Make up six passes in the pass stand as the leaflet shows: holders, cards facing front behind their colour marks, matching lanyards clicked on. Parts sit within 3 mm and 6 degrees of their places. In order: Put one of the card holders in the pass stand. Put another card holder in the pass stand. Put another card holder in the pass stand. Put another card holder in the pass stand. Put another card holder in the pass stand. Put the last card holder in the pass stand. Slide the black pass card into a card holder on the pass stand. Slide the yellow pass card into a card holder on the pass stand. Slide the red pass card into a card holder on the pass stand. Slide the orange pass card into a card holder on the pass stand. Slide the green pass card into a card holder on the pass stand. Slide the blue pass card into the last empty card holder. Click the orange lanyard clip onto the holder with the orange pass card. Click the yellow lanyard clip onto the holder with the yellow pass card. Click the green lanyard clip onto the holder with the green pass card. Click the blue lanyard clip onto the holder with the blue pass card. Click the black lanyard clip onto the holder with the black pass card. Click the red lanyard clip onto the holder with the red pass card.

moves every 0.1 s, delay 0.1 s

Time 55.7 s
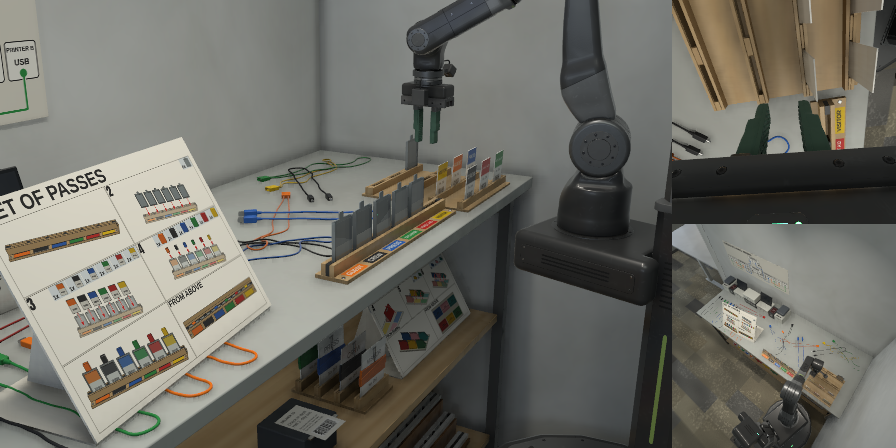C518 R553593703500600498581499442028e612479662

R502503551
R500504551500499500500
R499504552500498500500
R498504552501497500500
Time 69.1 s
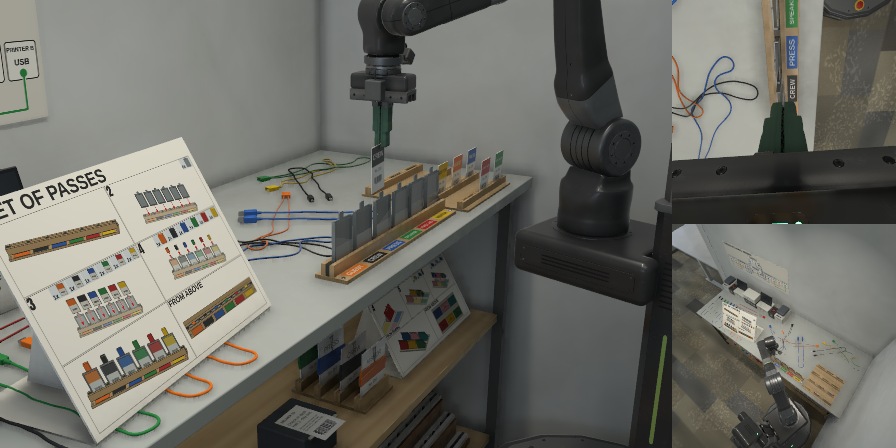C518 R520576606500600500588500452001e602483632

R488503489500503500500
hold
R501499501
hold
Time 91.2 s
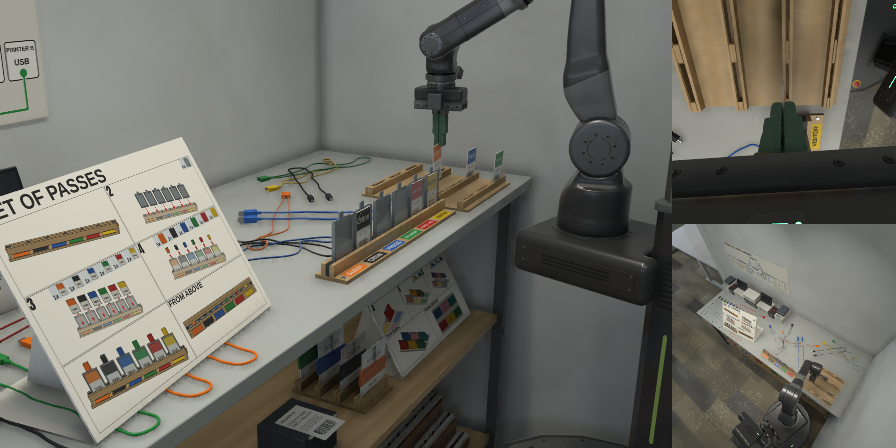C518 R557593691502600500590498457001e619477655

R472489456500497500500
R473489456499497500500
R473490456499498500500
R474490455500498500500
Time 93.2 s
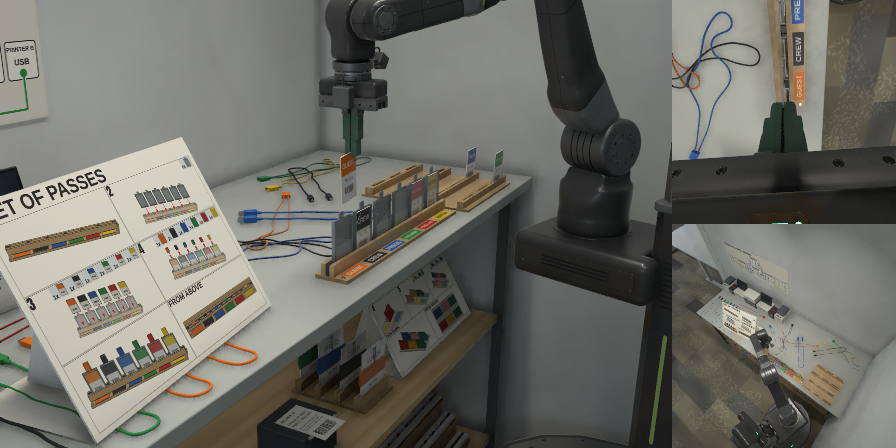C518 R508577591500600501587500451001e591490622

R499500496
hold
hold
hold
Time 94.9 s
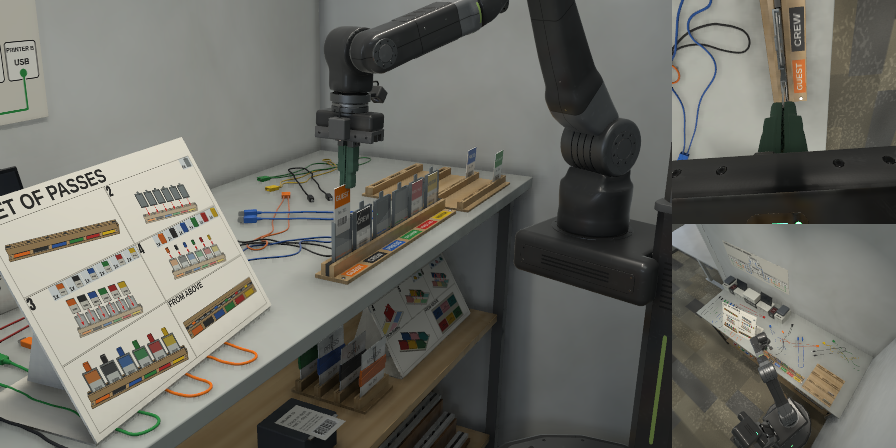C518 R507591587497600496586500449001e587492620

R501526501
R501520501
R501511501
hold
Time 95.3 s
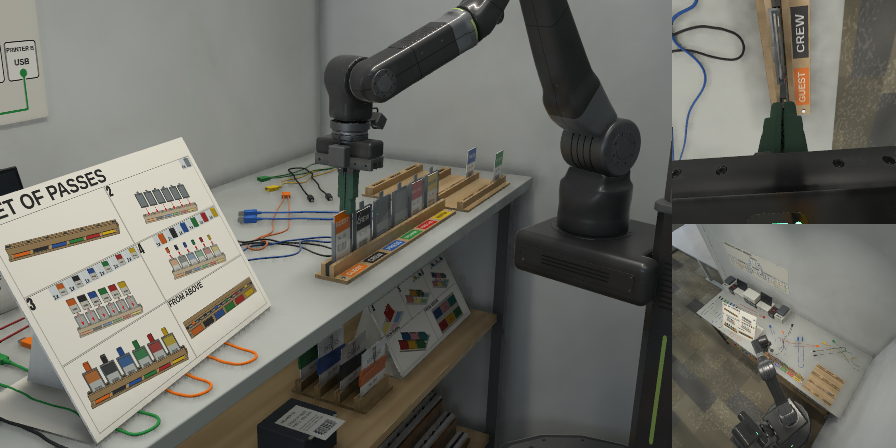C518 R507602587497600496586500449001e583496617

hold
R500499500500500500527
hold
hold
hold
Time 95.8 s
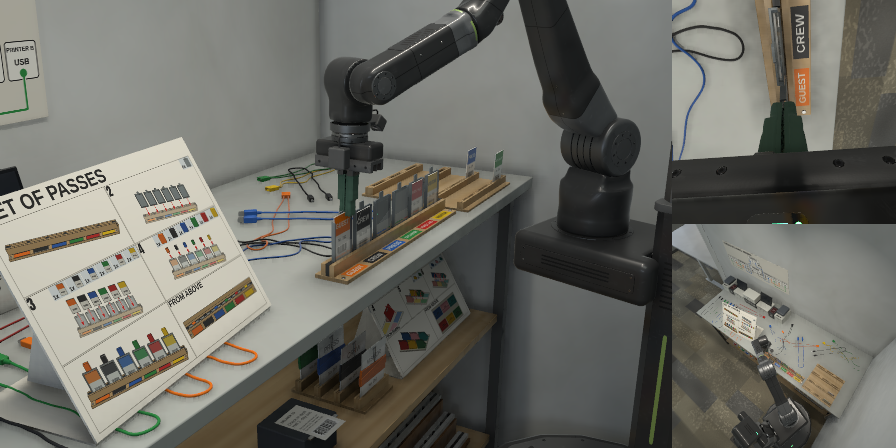C518 R507602587497600496586500449019e583496617

hold
hold
hold
hold
R508490511500497501500
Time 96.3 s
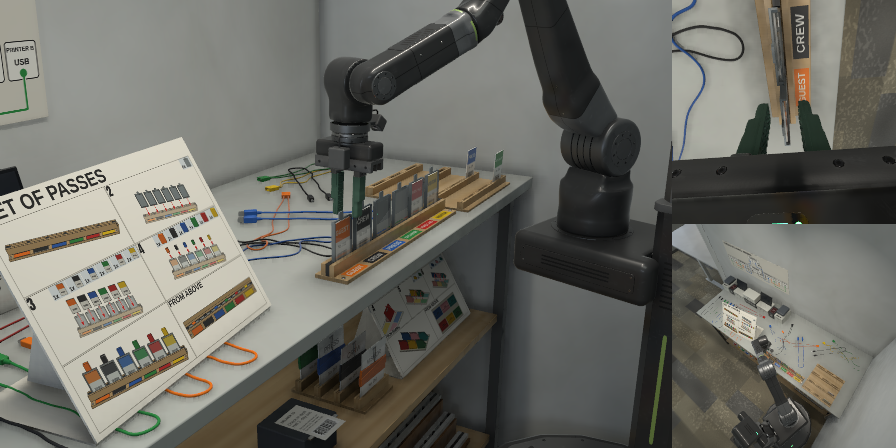C518 R507602587497600496586500449027e583496617

R516481523500495501500
R524481535501493500500
R529488542502492499500
R531492545502492498500
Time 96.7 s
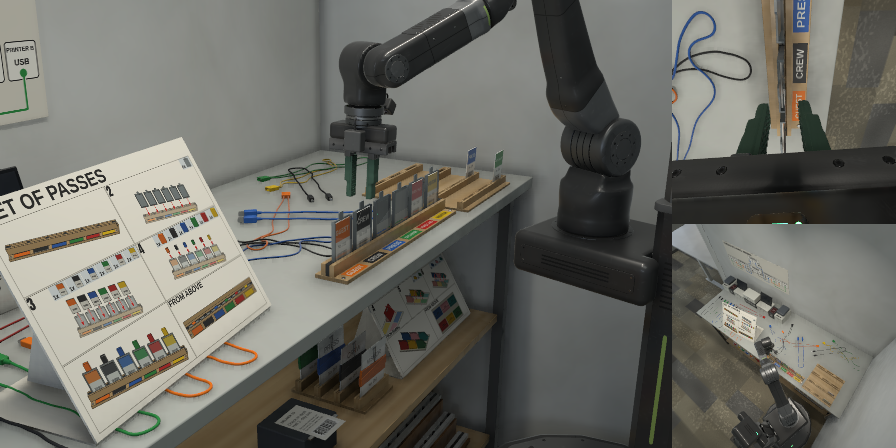C518 R514596598497600496590501456027e590490623

R532495546501492498500
R532497545501492498500
R532498545502493498500
R532499546502494499500
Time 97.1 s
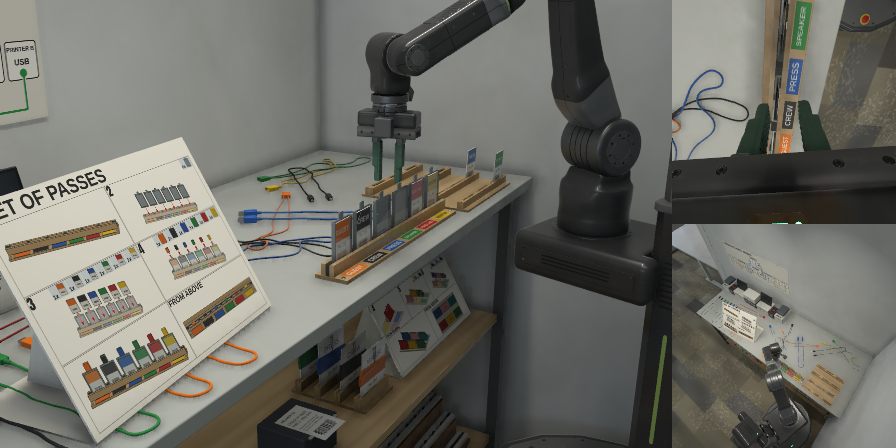C518 R529594620500600498595500469027e604482636

R532499546501495499500
R532500546501495498500
R532501545501496498500
R532501545501497499500
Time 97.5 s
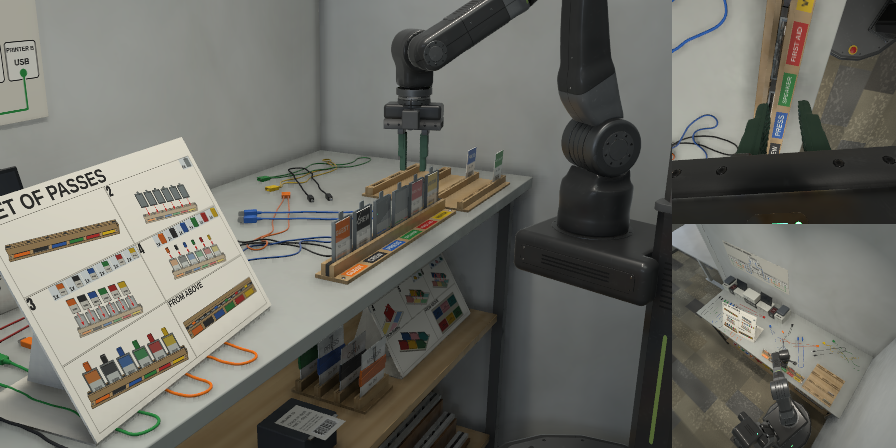C518 R543594640502600499597498476027e615478644

R532501545
R531502546
R531502546
R531502545500502500500
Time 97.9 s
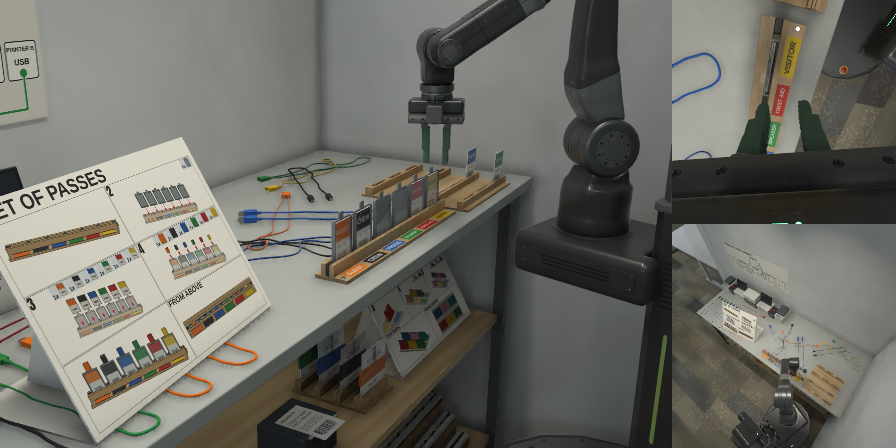C518 R557595660502600499597498477027e625476650

R531503545500503500500
R531503546501504499500
R531503546501506500500
R531504545501507500500
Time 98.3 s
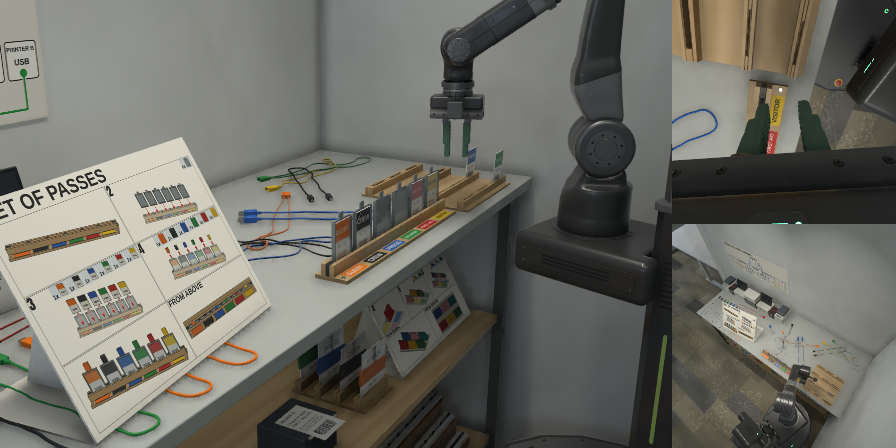C518 R568596678502600498596498472027e630476651

R531504545501507500500
R530504546501507500500
R530504546501508500500
R530504546501508500500
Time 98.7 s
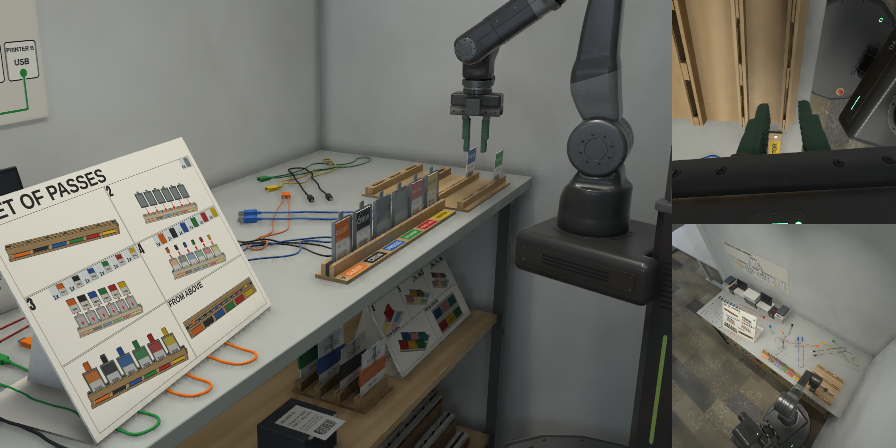C518 R584598700500600498592499461027e631476654

R530504546501508500500
R530505546502507499500
R530506545502506499500
R526505540502505500500
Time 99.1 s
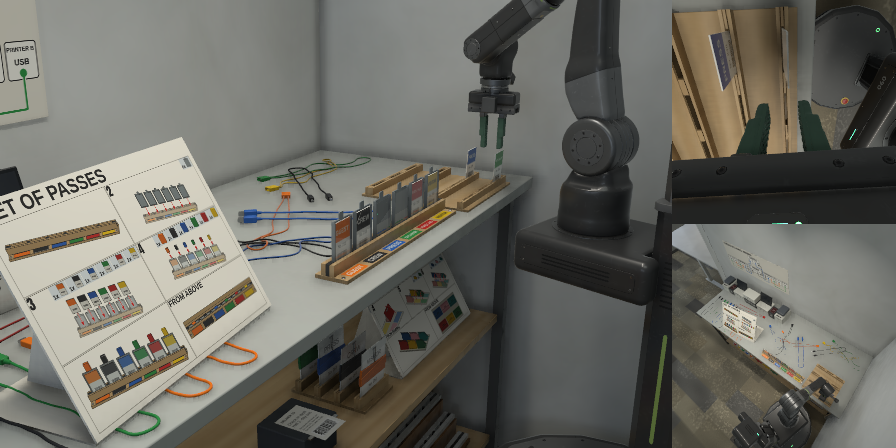C518 R597600720500600499587500452027e627477662

R520504531
R511502518
R504501506501501499500
hold
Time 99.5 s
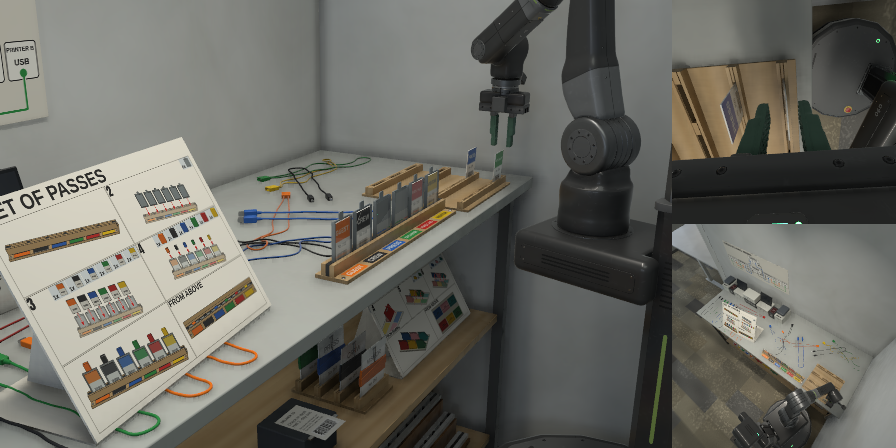C518 R602602728500600500586500449027e625477667

hold
hold
hold
R498507500
R498514499
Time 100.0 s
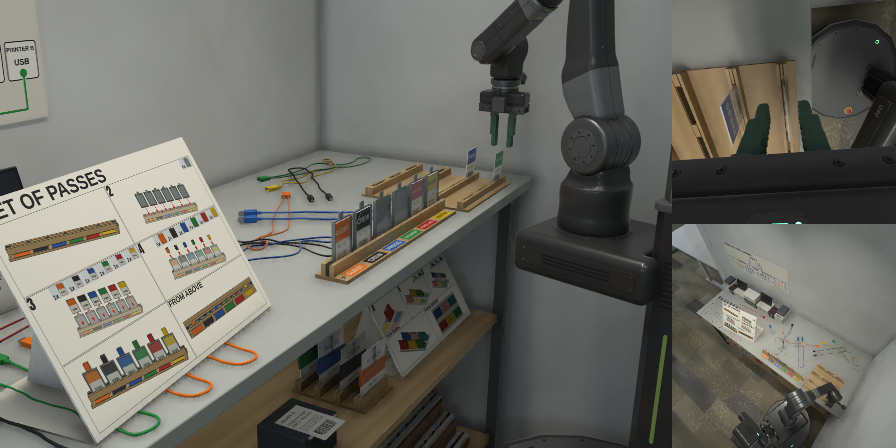C518 R602603728500600500586500449027e624478668

R499511499
hold
R500500499
hold
hold
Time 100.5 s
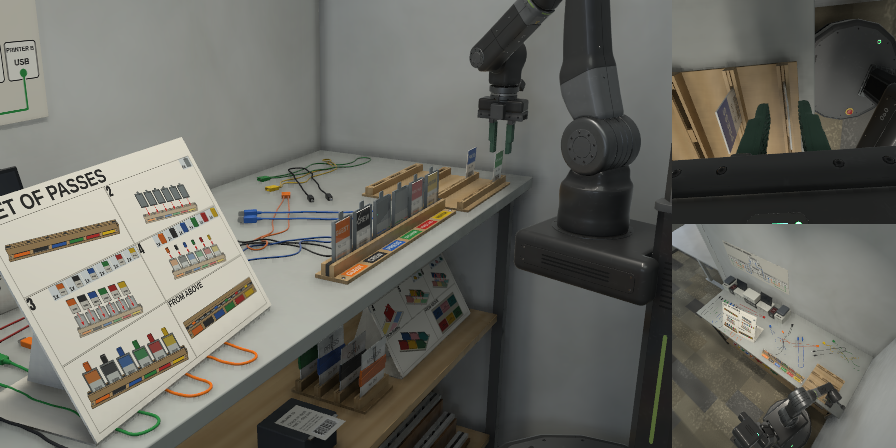C518 R602606728500600501586500449027e623478670

hold
R500500500499500501472
hold
R501499499500500500500
R501499499
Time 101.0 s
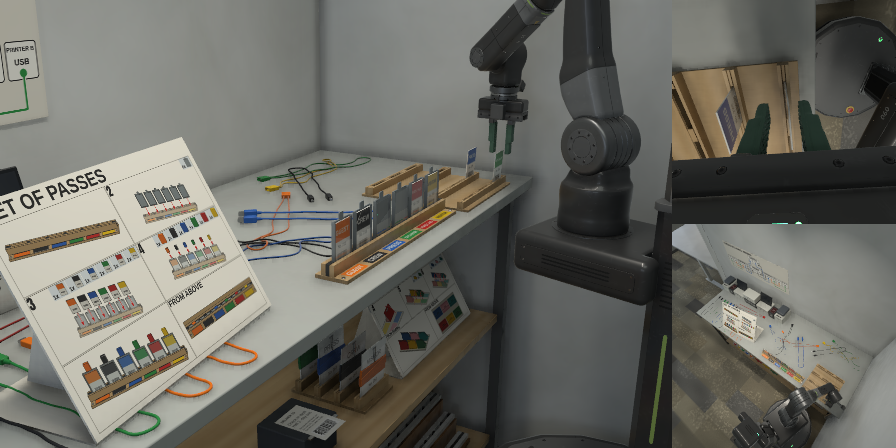C518 R602606728499600500586500449027e623478670

hold
hold
hold
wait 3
R498487496
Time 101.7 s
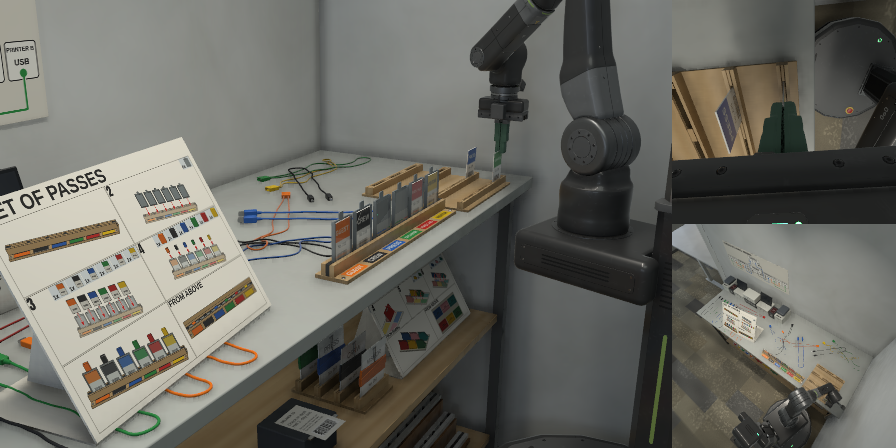C518 R602606728500600500586500449001e623478670

R494475489
R487476473
R481482459500499500500
R478485454500498500500
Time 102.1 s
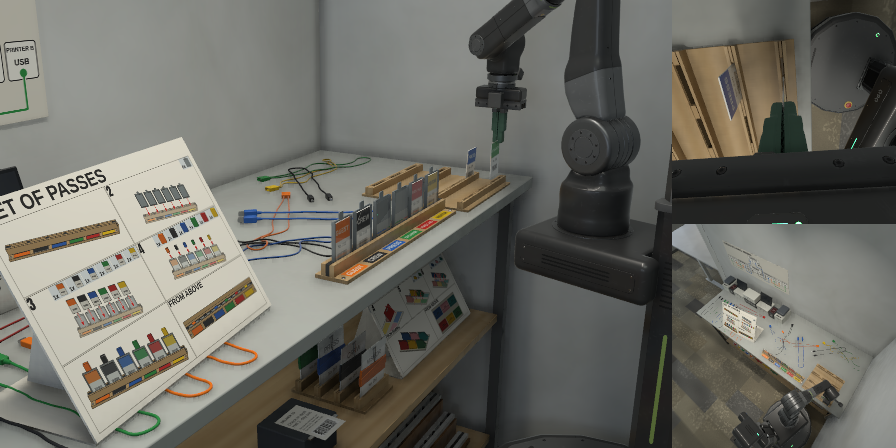C518 R597597717500600500586500449001e630476657

R476486454500497501500
R474486454500496502500
R473486454500495502500
R473486454500494502500
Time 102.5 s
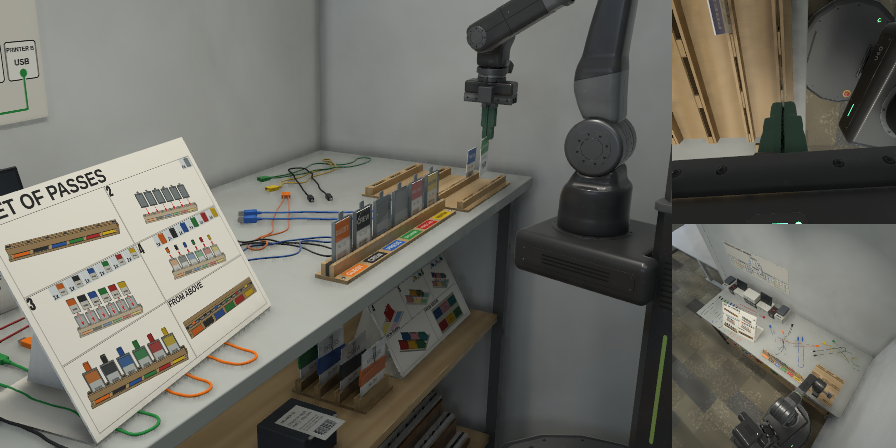C518 R587591700499600502589502454001e639476649

R471487455499494502500
R470487456499495502500
R469487457499495502500
R468487458
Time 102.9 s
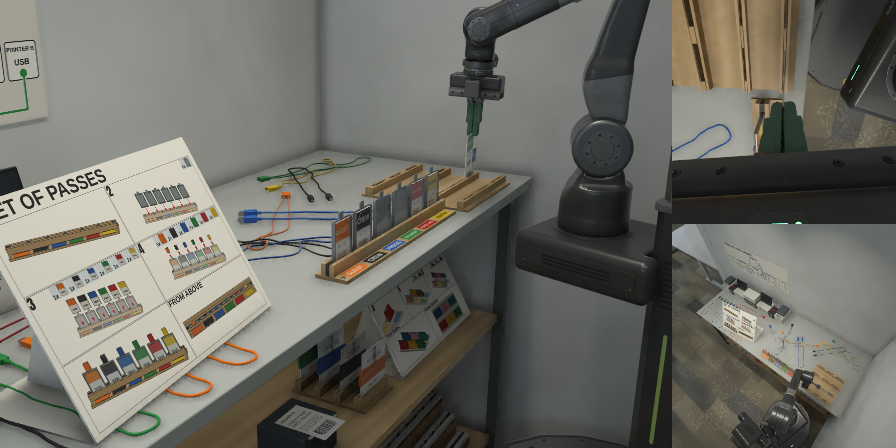C518 R573584678496600502592504462001e648476649

R466488458498498501500
R465489459498500500500
R465489460498501500500
R464490460498503500500
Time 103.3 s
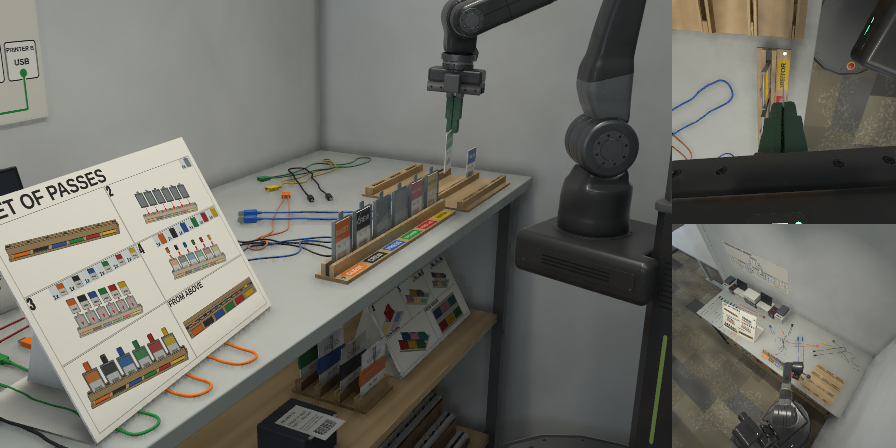C518 R559579660496600501593504462001e641476651

R463491461498505499500
R461493462499506499500
R462495463499507499500
R467499468499507499500
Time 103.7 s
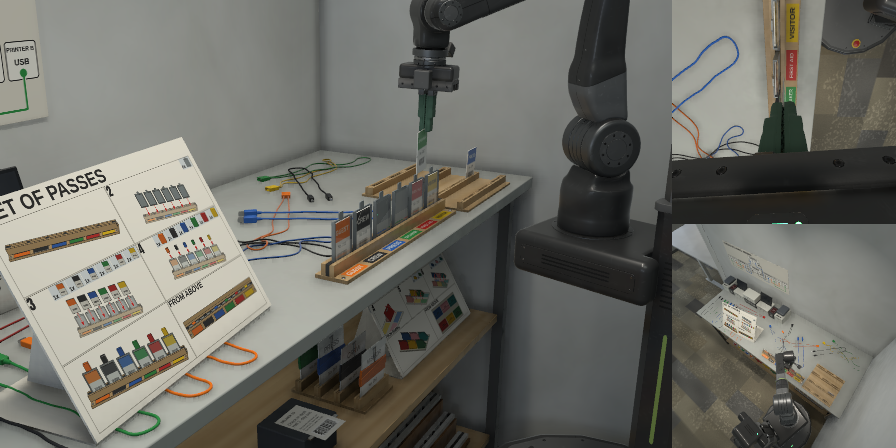C518 R543576642498600500589502454001e627476648

R475503476500506498500
R487503487500504499500
R496501496
hold
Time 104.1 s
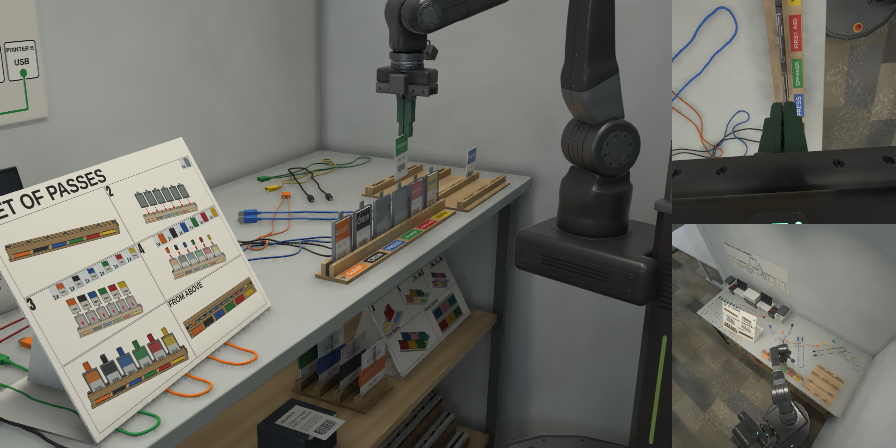C518 R536577635500600500586500449001e619477645

hold
R501504501498500501500
R501508501496500502500
R502510502497499502500
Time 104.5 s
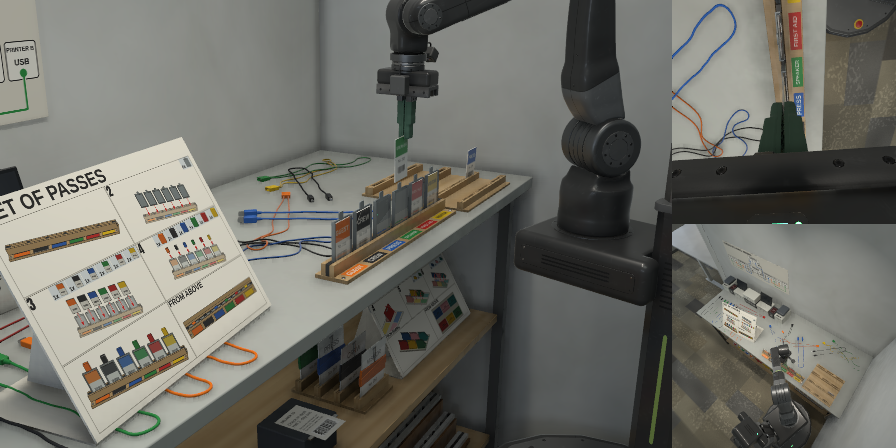C518 R536579636498600497586500449001e619477645

R501510501
R501511500499500500500
R500513500
R500518501
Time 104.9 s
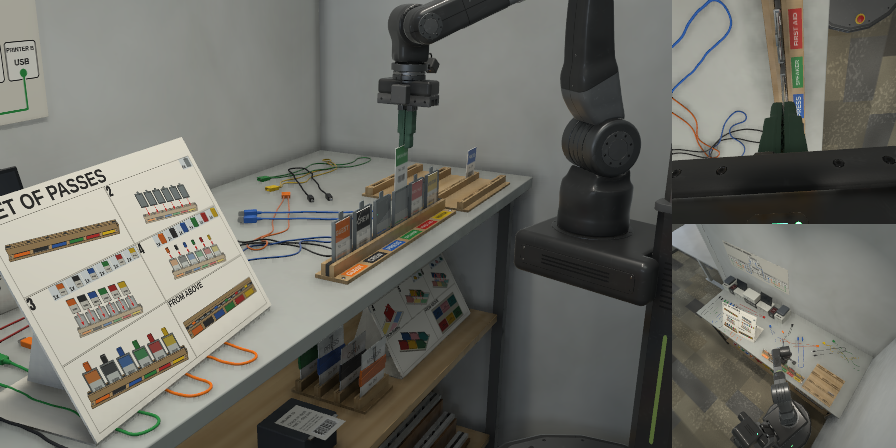C518 R536584636498600496586500449001e616478645

R501524501
R501529501
R500531501
R500527501
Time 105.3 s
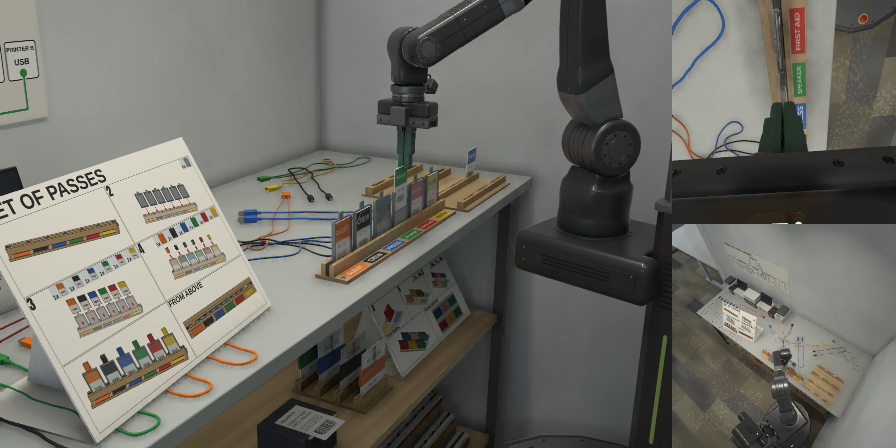C518 R536595636498600496586500450001e611479643

R501520501
R502511501
hold
hold
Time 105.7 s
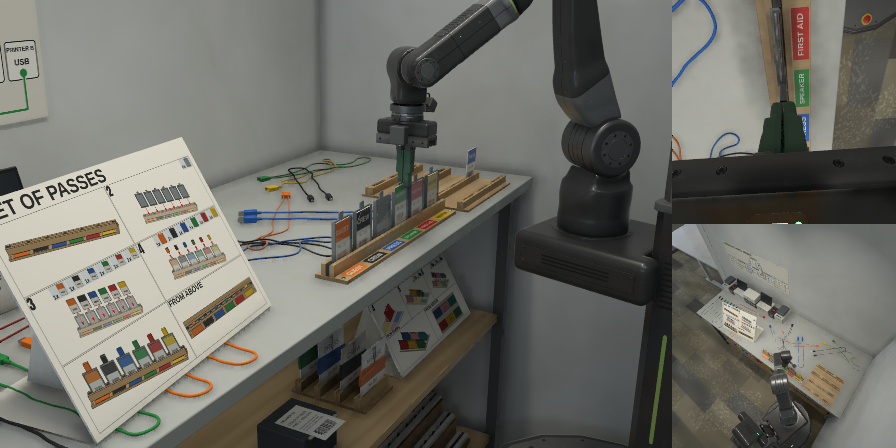C518 R536602636498600496586500450001e605481641

hold
R500500500500500500527
hold
hold
hold
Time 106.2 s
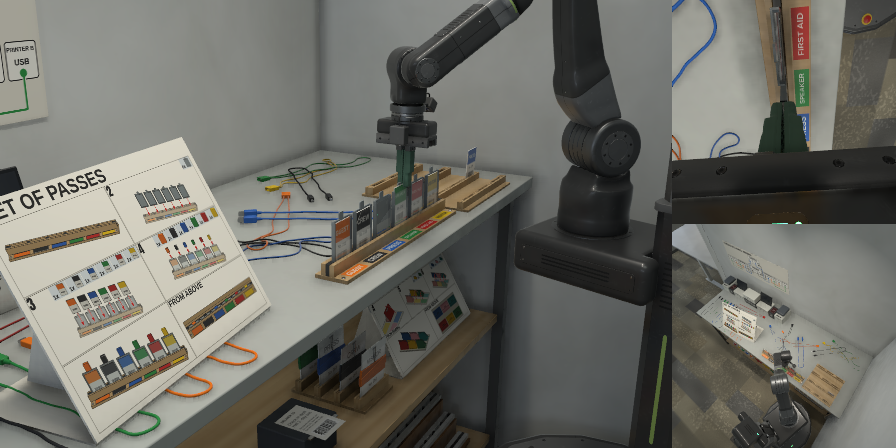C518 R536602636498600496586500450001e605481641

hold
R501499501
hold
hold
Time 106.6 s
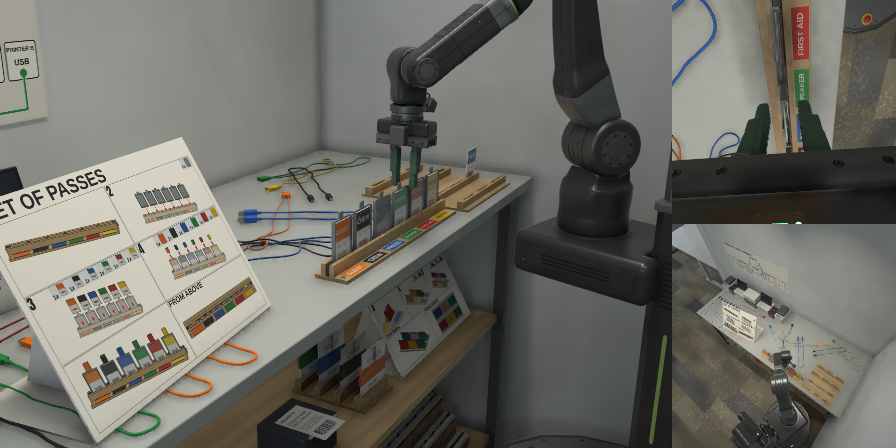C518 R536602636498600496586500450027e605481641

hold
R506489510500499502500
R511480521500497503500
R517480533500497503500
R521487541501497502500
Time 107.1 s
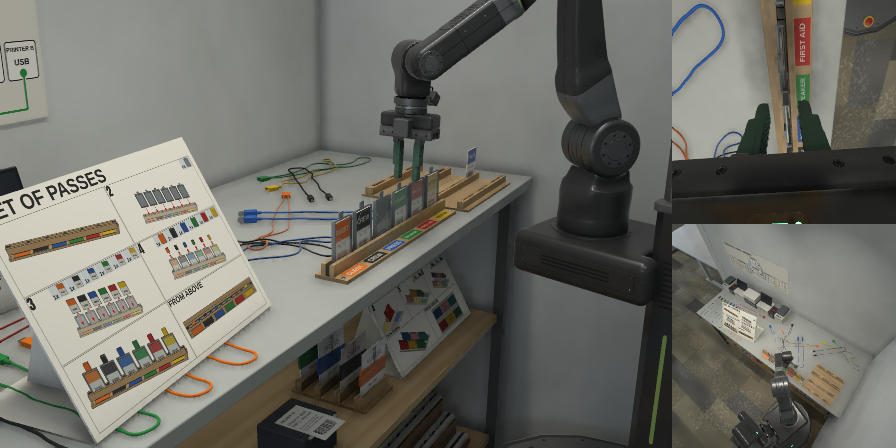C518 R538598640495600496587502451027e611479644

R523493545502497501500
R524497546
R524499546
R525500546502500499500
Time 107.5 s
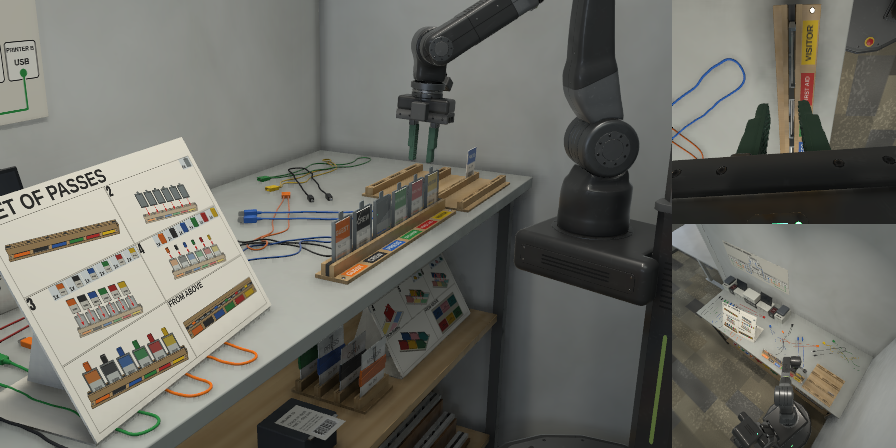C518 R548594662493600496589504455027e623476650

R525501546
R524502546502501499500
R524503546502502498500
R524503546502503498500
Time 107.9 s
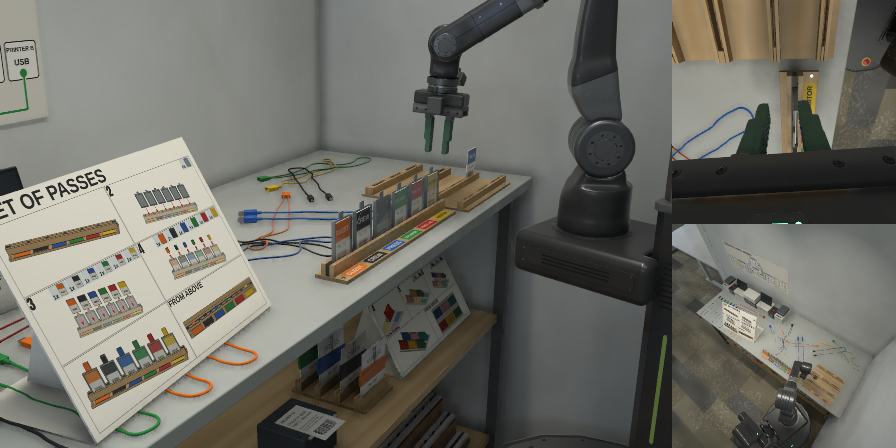C518 R559594682494600498589504454027e626476653

R524504546501503498500
R524505546501503498500
R524506546501502498500
R524506546501502498500
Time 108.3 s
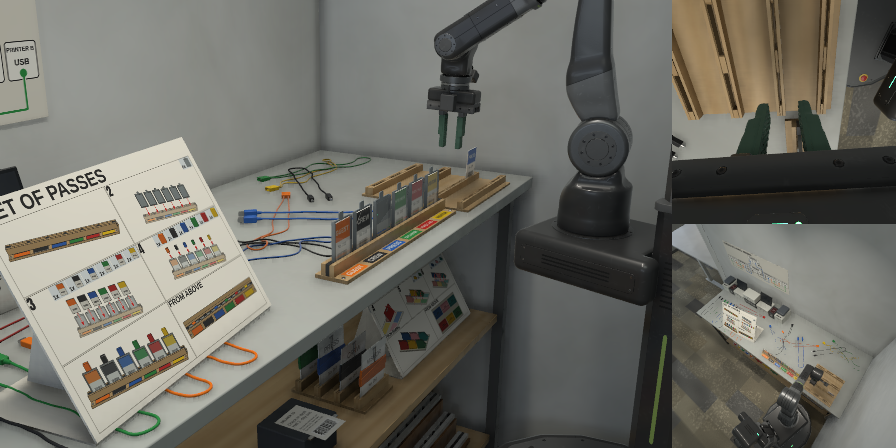C518 R568596699496600499587503451027e624476656

R524506546501502498500
R524506545
R524507545501501498500
R523507544
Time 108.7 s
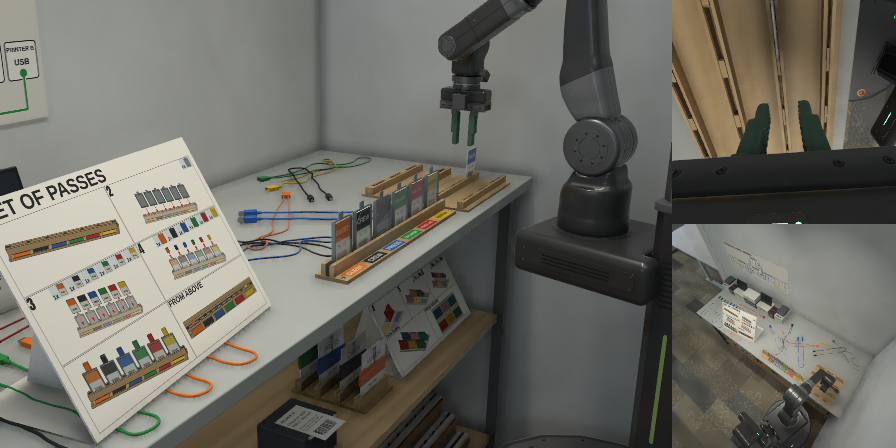C518 R579599722498600499586501449027e619478667

R520507539
R516506530500499499500
R508504516
R502501505
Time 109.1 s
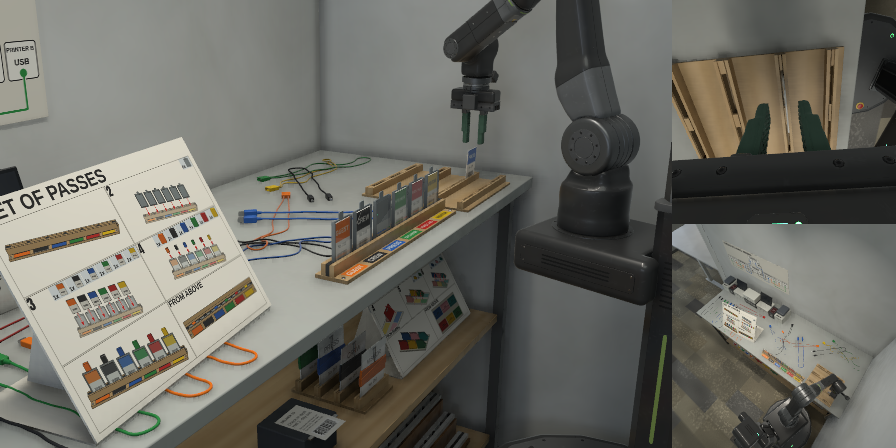C518 R587602737500600499586500449027e616481676

hold
hold
hold
hold
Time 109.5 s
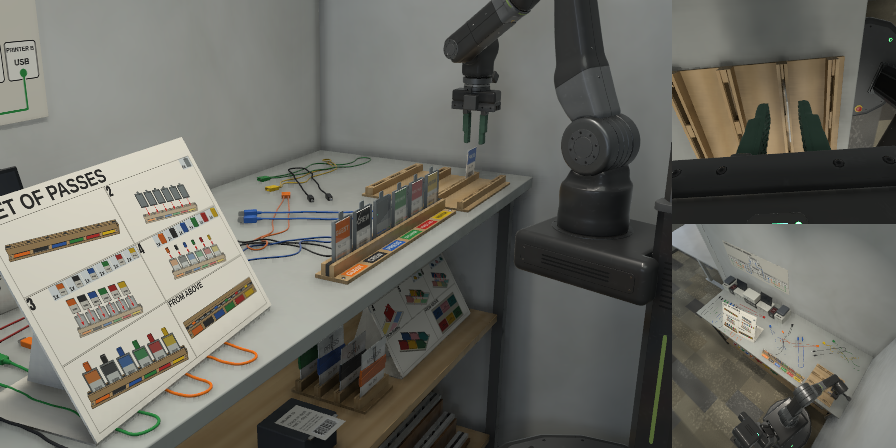C518 R587602737500600499586500449027e616481676

hold
R500500499
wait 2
R500507498501500500500
R500513497
R500510497
hold
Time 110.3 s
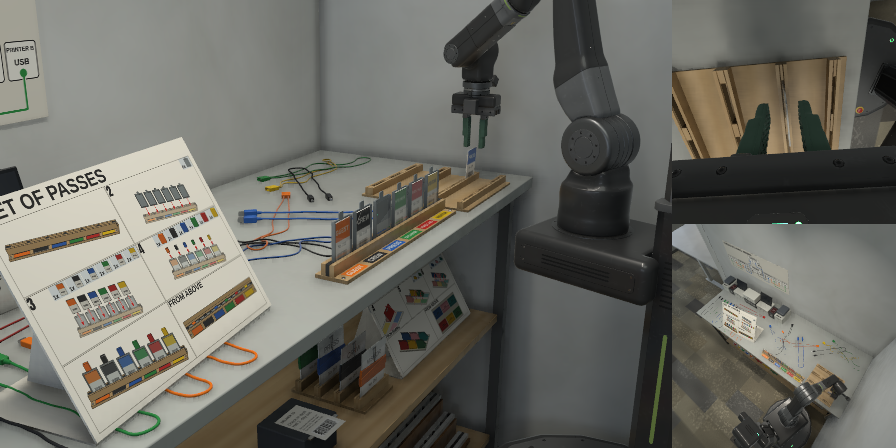C518 R587606737500600500586500449027e614481677

hold
hold
R500499500500500501472
hold
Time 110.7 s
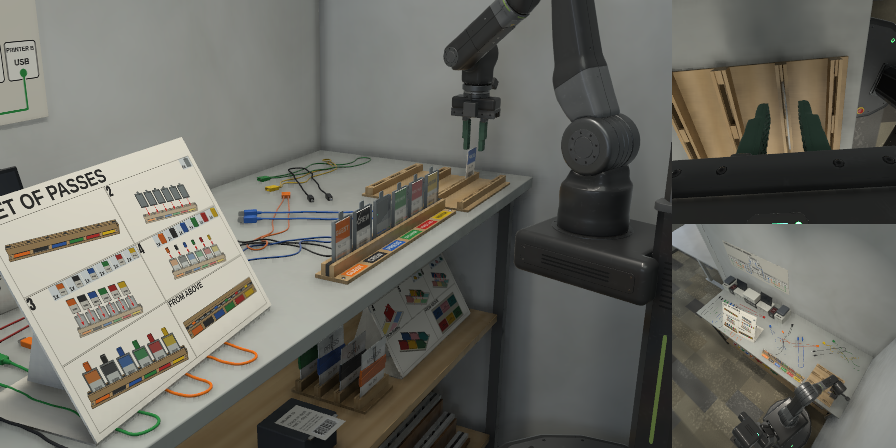C518 R587606737500600500586500449027e614481677

hold
hold
hold
hold
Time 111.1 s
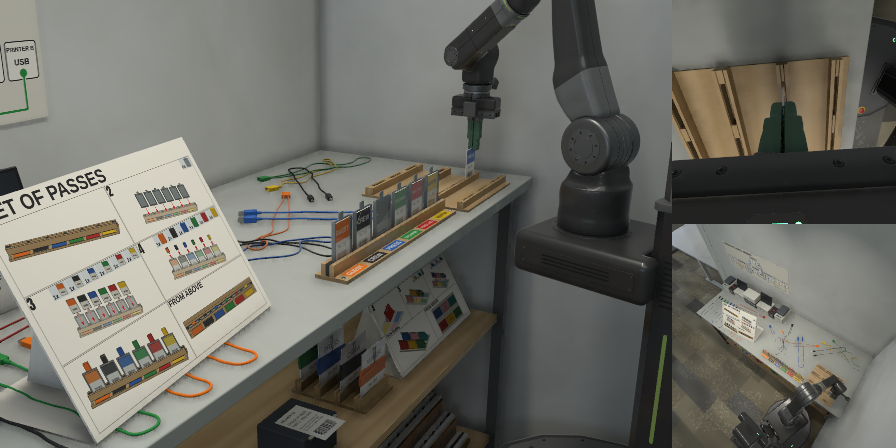C518 R587606737499600500586501449001e614481677

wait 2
R498487496
R495476490
R485477477
R475484465500500499500
